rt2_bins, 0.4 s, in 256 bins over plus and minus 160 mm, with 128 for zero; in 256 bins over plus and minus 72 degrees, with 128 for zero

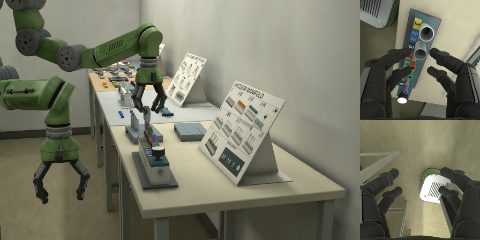R 367 -462 934, 0 0 -100, -96 -27 0, 68, tips 18 -42 146, 18 42 146, -18 42 146, -18 -42 147. L 542 50 1042, -1 0 -100, 88 47 -1, 29, tips 19 23 147, 18 -23 147, -18 -22 146, -18 22 146. Base. Camera 680 -1531 1384, -2 97 -23, 100 2 0

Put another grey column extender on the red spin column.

0 128 128 128 128 128 128 117 128 128 128 128 128 128 128 128 128 128 128 128 122 155 155 128 128 128 196 128 128 128 128 128 128 128 128 128 128 129 128 128 128 128
